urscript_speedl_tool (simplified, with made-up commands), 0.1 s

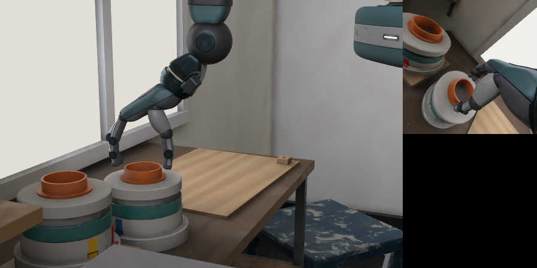R -104 263 940, -1 100 -2, -97 -1 22, 76, tips 15 1 124, 21 93 125, 4 92 125. Base. Camera 404, 0 22 97, 100 0 0

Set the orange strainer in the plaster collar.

speedl(in_tool([-0.002, -0.066, -0.140, 0.00, 0.00, 0.00]), a=5)
rq_move(54)
set_thumb([0.000, 0.000, 0.000])
set_index([0.000, 0.000, 0.000])
set_middle([0.000, 0.000, 0.000])
set_base([0.000, 0.000, 0.00])
